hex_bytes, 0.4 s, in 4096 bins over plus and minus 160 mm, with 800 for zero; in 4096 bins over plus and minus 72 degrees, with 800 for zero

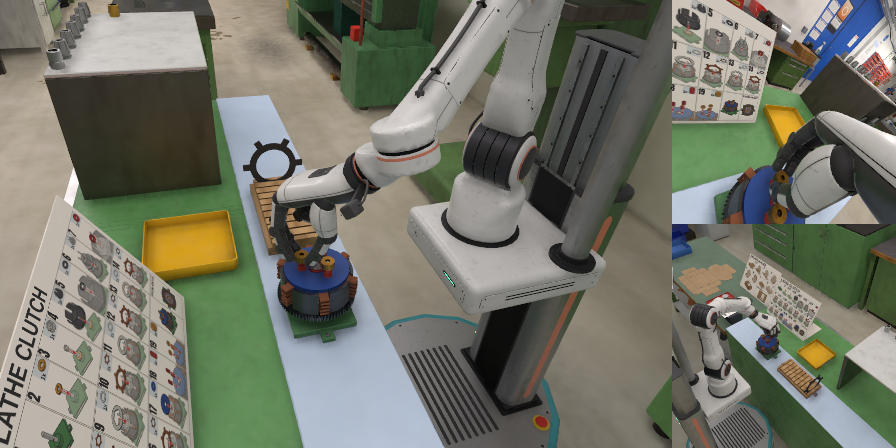R -40 523 631, -7 100 3, -87 -8 49, 16, tips 22 48 176, 33 83 177, 9 87 178, -14 57 90, -30 56 81. Base. Camera 1498, 2 59 81, 100 -4 0

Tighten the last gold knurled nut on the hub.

83A7F38067FD7B4BD6FF18088297F17F97E37F97FC7E17FA7FD8097E67F58117DD800800800
